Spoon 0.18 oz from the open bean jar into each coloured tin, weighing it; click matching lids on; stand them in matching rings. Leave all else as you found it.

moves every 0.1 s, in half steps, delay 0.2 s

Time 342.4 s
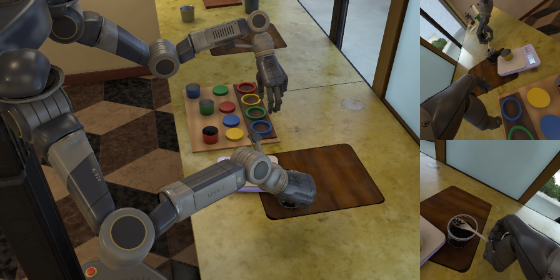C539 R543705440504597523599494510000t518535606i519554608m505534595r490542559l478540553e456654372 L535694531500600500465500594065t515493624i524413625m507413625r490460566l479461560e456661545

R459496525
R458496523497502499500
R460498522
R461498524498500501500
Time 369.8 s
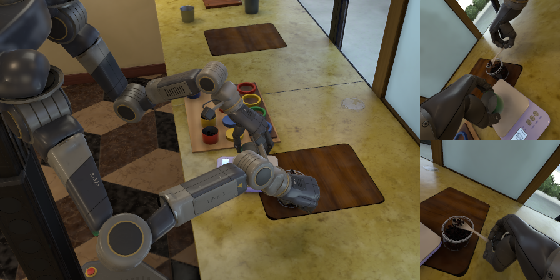C539 R546705438505597526599493509000t518535606i519554608m505534595r490542559l478540553e455658374 L522703476499600500407499536045t515484625i524425626m506423625r490457556l478458551e435683520

L499534498
L497520502
hold
hold
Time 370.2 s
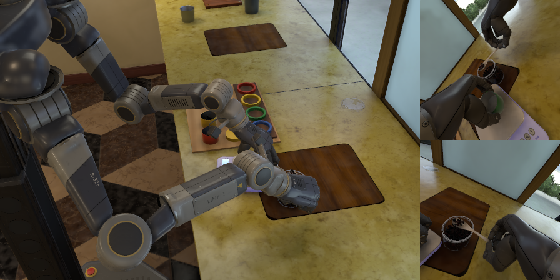C539 R546705438505597526599493509000t518535606i519554608m505534595r490542559l478540553e455658374 L523710474500600500406500535045t515484625i524425626m506423625r490457556l478458551e434684520

hold
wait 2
L498498504
Lt502488499i499506499
L498498504
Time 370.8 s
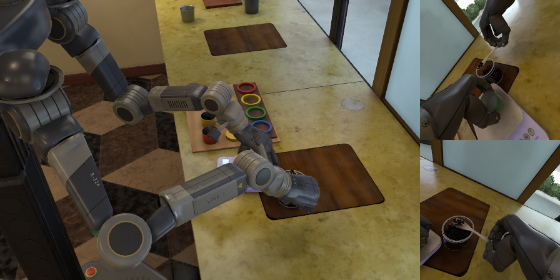C539 R546705438505597526599493509000t518535606i519554608m505534595r490542559l478540553e455658374 L523711474500600500406500535045t515484625i524425626m506423625r490457556l478458551e434684520

hold
hold
Lt500491499i499504499m500505499
Lt500497500i500501500m500502500
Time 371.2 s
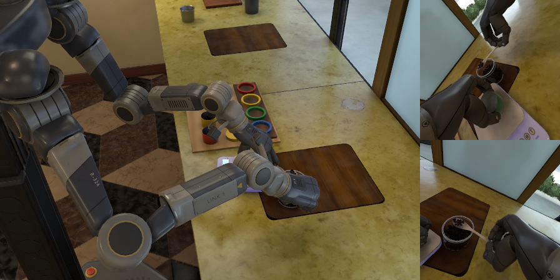C539 R546705438505597526599493509000t518535606i519554608m505534595r490542559l478540553e455658374 L523711474500600500406500535045t516485625i524425626m506424625r490457556l478458551e434684520

Lt500501500i500499500m500499500
Lt500502500i500498500m500498500
Lt500503500i500497500m500496500
Lt500504500i500496500m500496500
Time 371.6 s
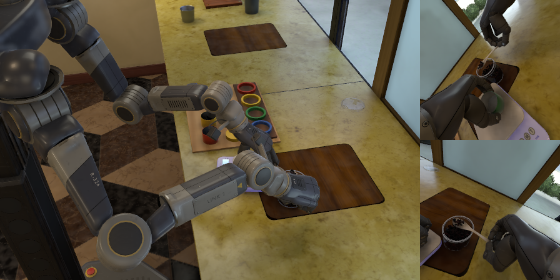C539 R546705438505597526599493509000t518535606i519554608m505534595r490542559l478540553e455658374 L523711474500600500406500535050t516487625i524423626m506422626r490457556l478458551e434684520

Lt500507500i500490500m500492500r500502504l501502502
Li500492500l501503503
Lt499503500r500502507l500502505
Lr500500504
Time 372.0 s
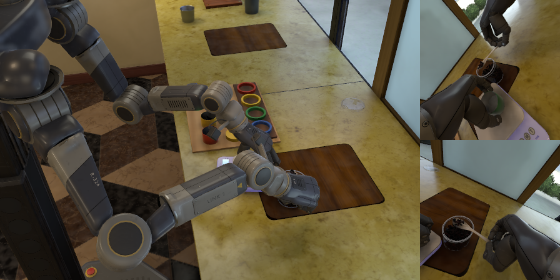C539 R546705438505597526599493509000t518535606i519554608m505534595r490542559l478540553e455658374 L523711474500600500406500535063t516493625i524414626m506414626r490459559l479460553e434684520

L497496502r500500502l500500502
L497492502r500500502l501500502
L498488501
L499474503r500500502
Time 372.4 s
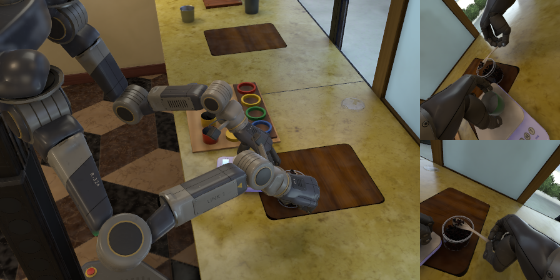C539 R546705438505597526599493509000t518535606i519554608m505534595r490542559l478540553e455658374 L523710475500600500406500535065t515493625i524413626m506413626r490459563l479461557e434684520

L498460508500502500500r500500502l500500502
L502456527500512500500
L509460550500522500500r500501501
L516470577500532500500
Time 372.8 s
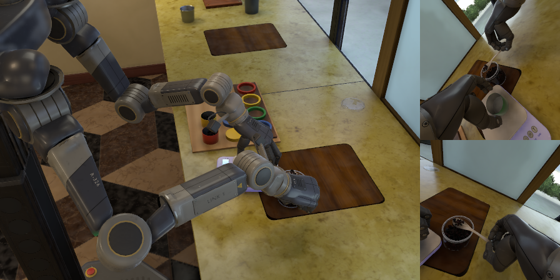C539 R546705438505597526599493509000t518535606i519554608m505534595r490542559l478540553e455658374 L523703477500600500408500539065t515493625i524413626m506413626r490459565l479461559e436683521

L518480596500542500500
L520484607500546500500
L521486609500546500500
L520486607500548500500
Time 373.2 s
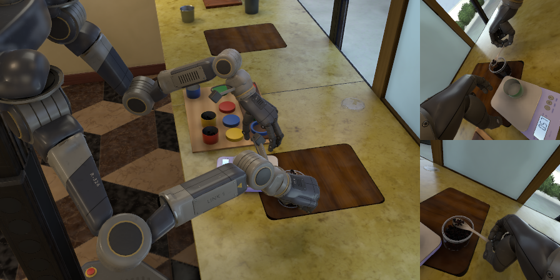C539 R546705438505597526599493509000t518535606i519554608m505534595r490542559l478540553e455658374 L528698500500600500426500567065t515493625i524413626m506413626r490460566l479461559e441679529

L520486607500548500500
L520486603500544500500
L517486595500542500500
L513488572499532498500
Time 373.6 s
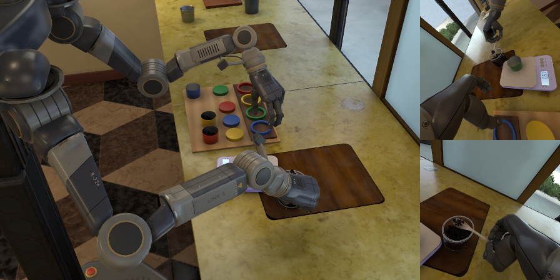C539 R546705438505597526599493509000t518535606i519554608m505534595r490542559l478540553e455658374 L533695520499600500450500587065t515493625i524413626m506413626r490460566l479461559e451669540

L506492545501520497500
L501496521502510499500
hold
hold
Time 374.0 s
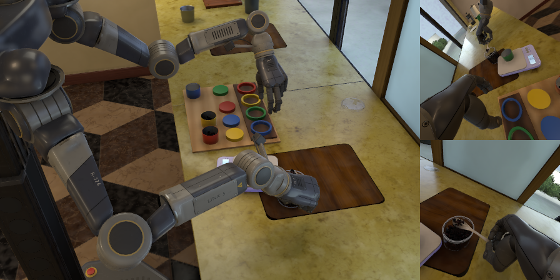C539 R546705438505597526599493509000t518535606i519554608m505534595r490542559l478540553e455658374 L535693531500600500466501594065t515493625i524413626m506413626r490460566l479461559e457660545

hold
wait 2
L497500499
hold
hold
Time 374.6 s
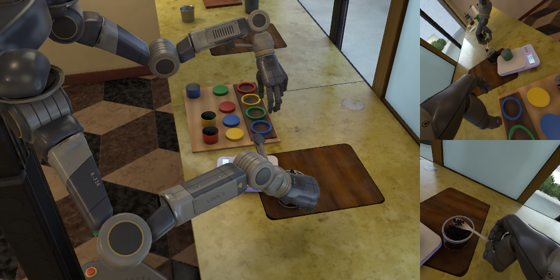C539 R546705438505597526599493509000t518535606i519554608m505534595r490542559l478540553e455658374 L535694531500600500466500594065t515493625i524413626m506413626r490460566l479461559e457660545

hold
R491498505
R485498509497500499500e502496499
R473498514
R466496518498500501500
R461496524498500501500
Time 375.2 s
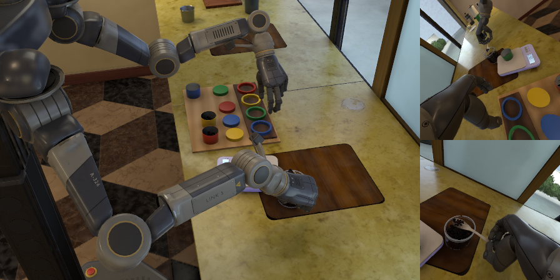C539 R544705439505597525599493509000t518535606i519554608m505534595r490542559l478540553e454658373 L535694531500600500466500594065t515493625i524413626m506413626r490460566l479461559e457660545

R459496525496500500500
R459498525
R459498525497500499500
R459498525e497506502
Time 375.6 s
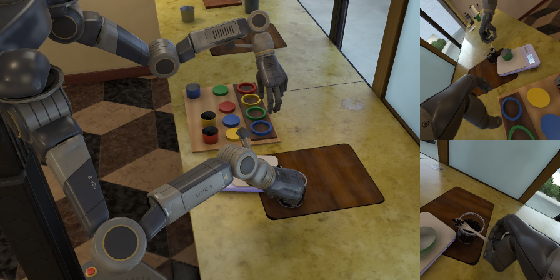C539 R536705444505597522599493509000t518535606i519554608m505534595r490542559l478540553e451661374 L535694531500600500466500594065t515493625i524413626m506413626r490460566l479461559e457660545

R459496525496500500500e501502502
R463494520491500501500e507502508
R469492519487498501500
R480486517478498502500 L497500499
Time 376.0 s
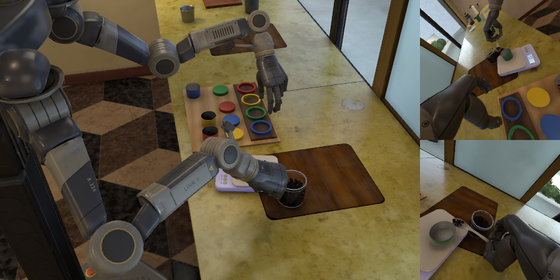C539 R527704449505598519599494509000t518535606i519554608m505534595r490542559l478540553e450663374 L535694531500600500466500594065t515493625i524413626m506413626r490460566l479461559e457660545

R489482513469500500500
R496480512465500500500
R497480511462500499500
R498478513460500499500
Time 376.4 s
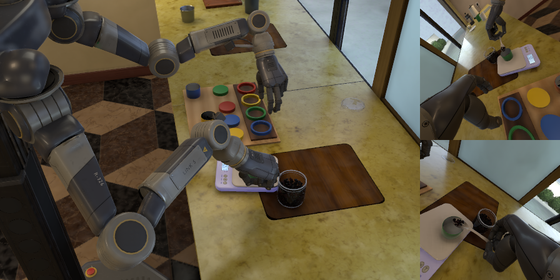C539 R524701451504600497599496510000t518535606i519554608m505534595r490542559l478540553e460658379 L535694531500600500466500594065t515493625i524413626m506413626r490460566l479461559e457660545

R497476518458500500500e569456561
R497472523453500500500e570452574
R498470527451500499500e564454587
R497472530451500499500e553460596
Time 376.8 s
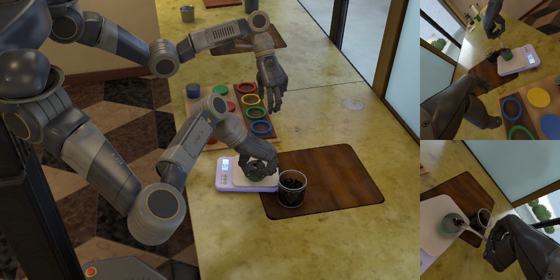C539 R524696453505595470599498511000t518535606i519554608m505534595r490542559l478540553e474649392 L535694531500600500466500594065t515493625i524413626m506413626r490460566l479461559e457660545

R496474533451500499500e542464601
R496476535451500499500e531468605
R497480537452500498500
R497484530461500498500
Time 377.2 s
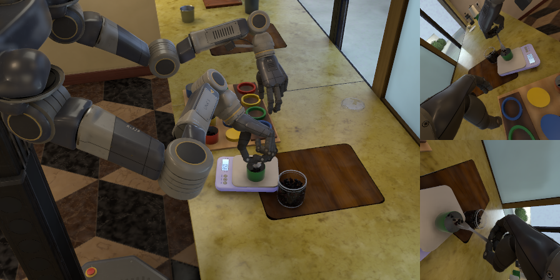C539 R524690459505577436599502511000t518535606i519554608m505534595r490542559l478540553e484641414 L535694531500600500466500594065t515493625i524413626m506413626r490460566l479461559e456660545

R496486521471500499500
R499482510484498500500
R502474499493498500500
R511466484497500499500
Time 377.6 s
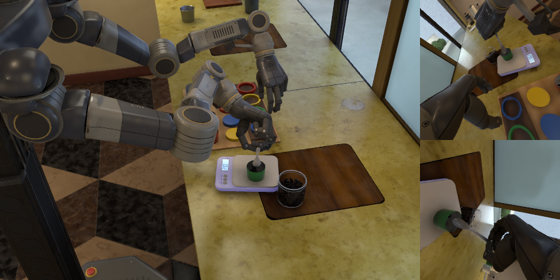C539 R524685465506557418599504510000t518535606i519554608m505534595r490542559l478540553e485638428 L535694531500600500466500594065t515493625i524413626m506413626r490460566l479461559e456660545

R523466472497500499500
R538480458
R551494448498500501500e504484465
R558500442e502486461
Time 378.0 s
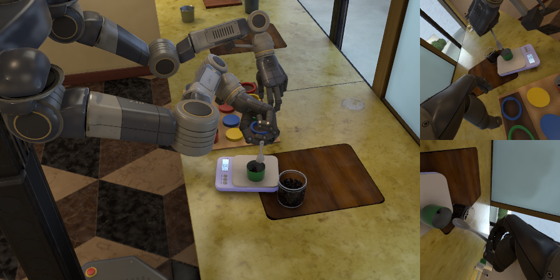C539 R528679461506555416599504510000t518535606i519554608m505534595r490542559l478540553e486635424 L535694531500600500466500594065t515493625i524413626m506413626r490460566l479461559e456660545

R558502444499500498500e500492465
R552508450499500498500e499498475
R541518459
R523534477
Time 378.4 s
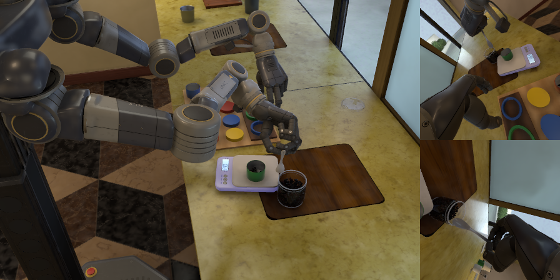C539 R541679449506554416599505510000t518535606i519554608m505534595r490542559l478540553e486632416 L535694531500600500466500594065t515493625i524413626m506413626r490460566l479461559e456661545

R510548494
R503552505
R498548508502500499500
R497544507509500499500
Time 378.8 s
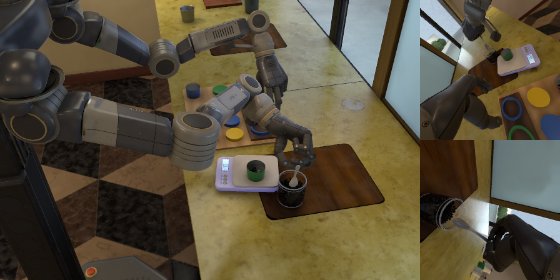C539 R546689445506553416599505510000t518535606i519554608m505534595r490542559l478540553e485637417 L535694531500600500466500594065t515493625i524413626m506413626r490460566l479461559e456661545

R498538504516500500500e493516492
R496530498526500501500e493512474
R497526495535498500500e492510456
R497522495538498501500
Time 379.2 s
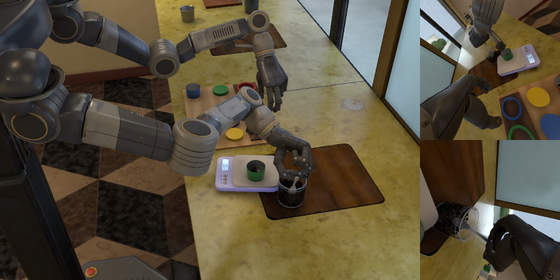C539 R546698446506560421599504510000t518535606i519554608m505534595r490542559l478540553e484641415 L535694531500600500466500594065t515493625i524413626m506413626r490460566l479461559e456660545

R498518497538500501500
R499510494538500501500
R497502488538500501500
R499496482537500499500
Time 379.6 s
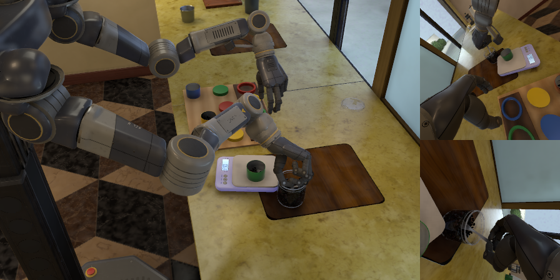C539 R546703446505582444599501511000t518535606i519554608m505534595r490542559l478540553e481645403 L535694531500600500466500594065t515493625i524413626m506413626r490460566l479461559e456660545

R499494479535500500500
R497494479536500502500e470510446
R497494479538500501500
R498496478538500501500
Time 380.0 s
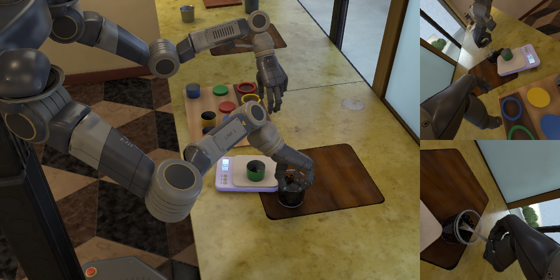C539 R546703443505594465599499511000t518535606i519554608m505534595r490542559l478540553e474648389 L535694531500600500466500594065t515493625i524413626m506413626r490460566l479461559e456660545

R498500478536500502500
R498504480535500500500
R498506485538500501500e459524471
R498506489538500501500e462522476
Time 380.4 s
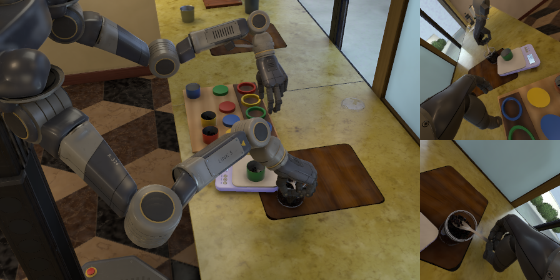C539 R546703440504600493599496511000t518535606i519554608m505534595r490542559l478540553e464653379 L535694531500600500466500594065t515493625i524413626m506413626r490460566l479461559e456660545

R499506491533500501500
R497506495525500499500
R498502497516500500500
R497500499507500500500
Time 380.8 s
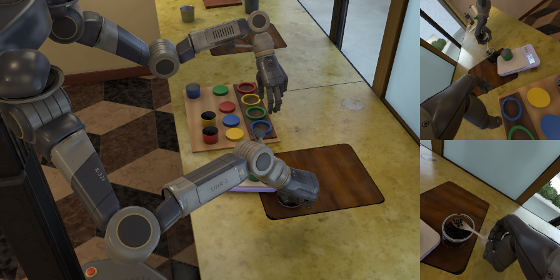C539 R546705438504598519599494509000t518535606i519554608m505534595r490542559l478540553e456658375 L535694531500600500466500594065t515493625i524413626m506413626r490460566l479461559e457660545

hold
hold
hold
hold
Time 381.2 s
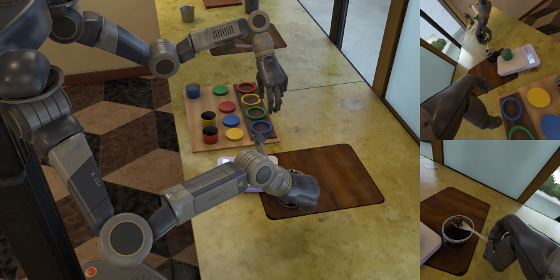C539 R546705438504597525599494509000t518535606i519554608m505534595r490542559l478540553e455659375 L535694531500600500466500594065t515493625i524413626m506413626r490460566l479461559e457660545

R491498505
R485496509
R473496514
R465498519
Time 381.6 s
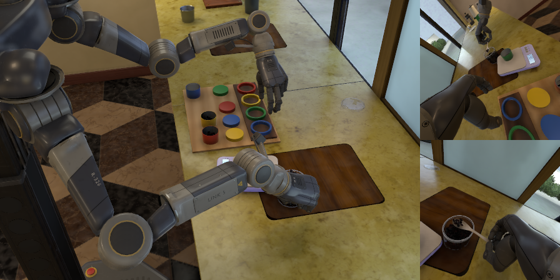C539 R545705439504597524599494509000t518535606i519554608m505534595r490542559l478540553e454659375 L535694531500600500466500594065t515493625i524413626m506413626r490460566l479461559e457660545

R460498522497500499500
R459496525e491508501
R459496525497500499500e491508501
R460498522e491510501
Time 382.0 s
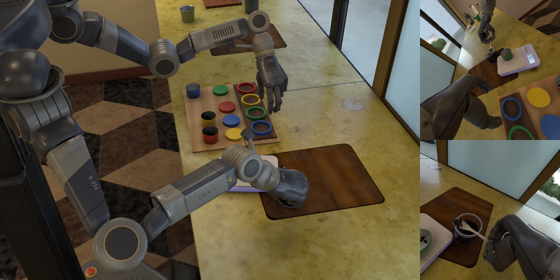C539 R537705444504597523599493509000t518535606i519554608m505534595r490542559l478540553e451662375 L535694531500600500466500594065t515493625i524413626m506413626r490460566l479461559e457660545

R458498523497500499500
R458496523
R464494522493500500500
R471492518487500501500
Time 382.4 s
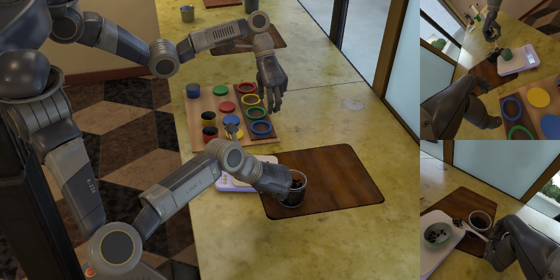C539 R529704448505598522599493509000t518535606i519554608m505534595r490542559l478540553e448665375 L535694531500600500466500594065t515493625i524413626m506413626r490460566l479461559e457661545

R480486514477500500500
R491482512469500500500
R496480512465500500500
R497480511462500499500e569460538
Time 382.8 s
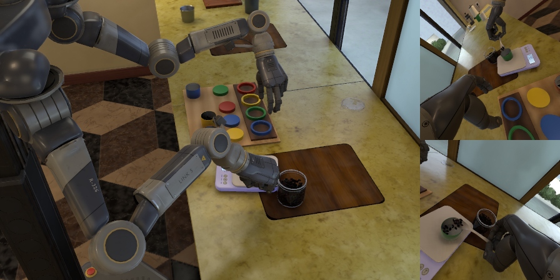C539 R524702451505600508599494510000t518535606i519554608m505534595r490542559l478540553e455663378 L535694531500600500466500594065t515493625i524413626m506413626r490460566l479461559e457660545

R498478515460500499500e573456547
R497476518457500498500e571456560
R497472523453500500500
R498470527451500499500
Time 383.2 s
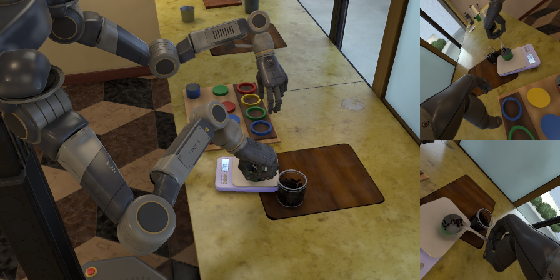C539 R524698453506598479599496511000t518535606i519554608m505534595r490542559l478540553e470654388 L535694531500600500466500594065t515493625i524413626m506413626r490460566l479461559e457660545

R498472532451500499500
R496474533451500499500
R496476535451500499500
R496480535452500498500e523466600
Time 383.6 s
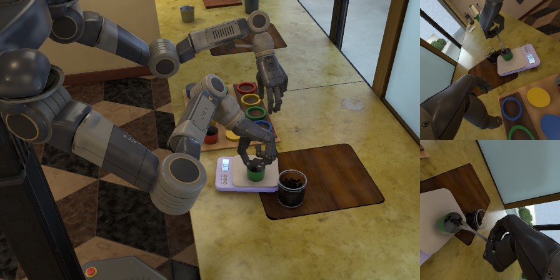C539 R524690458506580441599501511000t518535606i519554608m505534595r490542559l478540553e481646408 L535694531500600500466500594065t515493625i524413626m506413626r490460566l479461559e457660545

R497484530462500499500
R496486521472498500500
R498482508484498500500
R502472496493500500500
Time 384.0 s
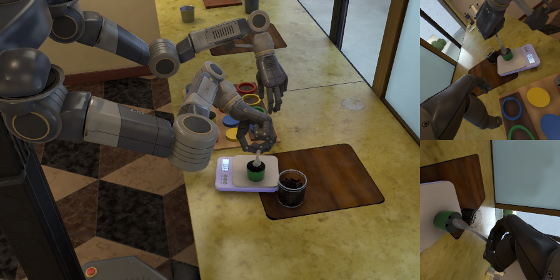C539 R524686464507559420599504511000t518535606i519554608m505534595r490542559l478540553e485640426 L535694531500600500466500594065t515493625i524413626m506413626r490460566l479461559e456660545

R513466483497500499500
R525468471
R541480459497500499500
R552494450
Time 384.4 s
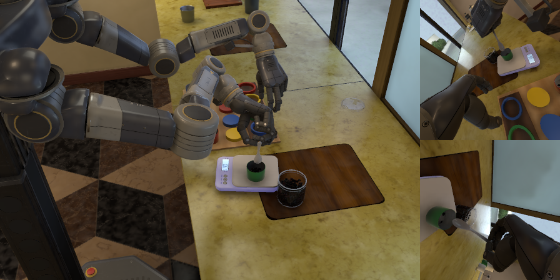C539 R527679462507556417599504511000t518535606i519554608m505534595r490542559l478540553e486637425 L535694531500600500466500594065t515493625i524413626m506413626r490460566l479461559e456660545

R558500444e503488466
R558502444e502488468
R550510451
R539520460499500498500
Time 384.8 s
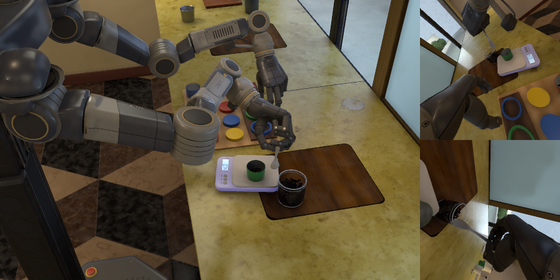C539 R538679452507555417599504511000t518535606i519554608m505534595r490542559l478540553e486634417 L535694531500600500466500594065t515493625i524413626m506413626r490460566l479461559e456661545

R523536477
R509548495
R501552506
R499550510503498501500
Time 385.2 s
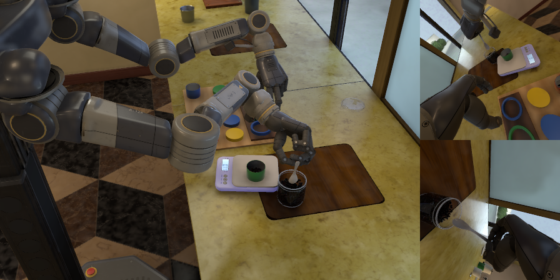C539 R546685445507554416599504510000t518535606i519554608m505534595r490542559l478540553e485638415 L535694531500600500466500594065t515493625i524413626m506413626r490460566l479461559e456661545

R497542507509500499500
R497536502518500499500e496514493
R496530498528500500500e495510473
R498524497535500500500
